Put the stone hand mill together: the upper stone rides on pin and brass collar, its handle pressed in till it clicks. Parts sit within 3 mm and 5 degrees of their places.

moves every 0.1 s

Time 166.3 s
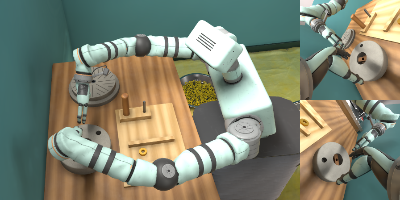C547 R441712432484599495499495400073t513497605i518581605m504583605e491698508 L439715395484599505501505400077t513505605i518415605m503416605e510698360

R525461512501503498500t500511500i500488500m500489500 L502470499500490497500e502484502
R538479518501506497500t500510500i500489500m500488500 L503477499500486497500m500499500
R547494522501508495500t500510500i500488500m500488500 L502481499500484497500t500501500
R550501523500508494500t500511500i500489500m500488500 L502482499500483496500
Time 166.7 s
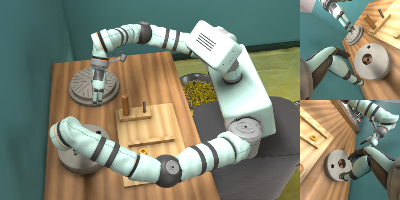C547 R458704440488599497489496401045t513509605i518566605m504568606e492692521 L440705394488599502522504403080t513507604i518414605m503415605e512692359

R550504523500507494500t500510500i500495500m500495500e510492540 L502482499501483496500
R550505523501507494500t500503500i500496500m500495500 L502482498501483497500
R550506523501507494500t500503500 L502481498500483496500
R549508523501508494500t500502499i500497499m500498499 L503480498500483496500
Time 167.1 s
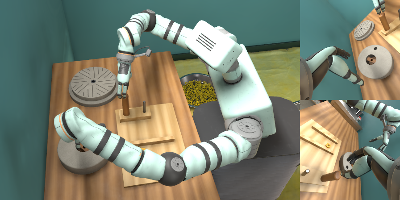C547 R480706449494600499478497403033t513516605i518561605m504561606e498689539 L440697393495600500547503412080t513507604i518414605m503415605e514686357

R545514522501508494500t501510498i499493499m500496499 L503481498500484497500
R540522519501506495500t500502500i500501500m500499500 L502482498500485497500
R529525513 L501485499500488497500
R515522507i500504501 L501490500500492498500
